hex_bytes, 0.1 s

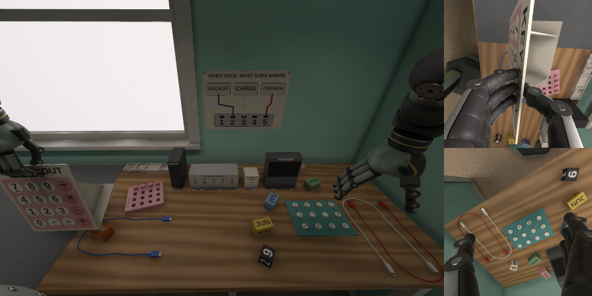R 373 331 309, 0 100 0, -92 0 40, 126, tips 0 -75 145, 23 74 147, 0 74 147, -23 74 147. L -530 312 391, 2 100 6, -1 -6 100, 0, tips 0 10 144, 23 -7 146, 0 -7 146, -23 -7 146. Base. Head 24 31. Camera 1392, 0 52 85, 100 0 0

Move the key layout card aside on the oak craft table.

80080080080080080000080080080080080080080080080080080080090D805805800800800FFF800800800800800800800800800800800800800800800800800
